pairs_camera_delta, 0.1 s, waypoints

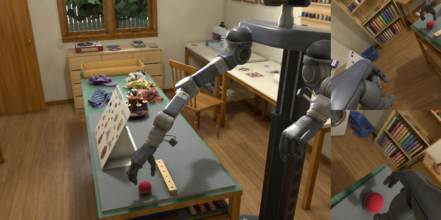R -87 270 1280, 2 92 39, -82 24 -53, 70, tips 15 5 124, 24 89 125, 7 90 125, -10 41 66, -21 39 59. L 389 144 984, 2 92 39, 94 -15 32, 19, tips 15 -23 124, 15 -70 125, 7 -43 74, -10 -40 66, -21 -39 60. Base. Camera 841, -2 -92 -39

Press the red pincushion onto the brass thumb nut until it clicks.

R: position x=+0 y=+15 z=+7 rotation rx=+0.1 ry=+0.9 rz=+0.5 thumb thumb_x=+0 thumb_y=+0 thumb_z=+0 index index_x=+0 index_y=+0 index_z=+0 middle middle_x=+0 middle_y=+0 middle_z=+0 ring ring_x=+0 ring_y=+0 ring_z=+0 little little_x=+0 little_y=+0 little_z=+0 | L: position x=+0 y=+0 z=+0 grip=+1 thumb thumb_x=+0 thumb_y=+0 thumb_z=+0 index index_x=+0 index_y=+0 index_z=+0 middle middle_x=+0 middle_y=+0 middle_z=+0 ring ring_x=+0 ring_y=+0 ring_z=+0 little little_x=+0 little_y=+0 little_z=+0 | base forward=+0 left=+0 turn_left=+0.0
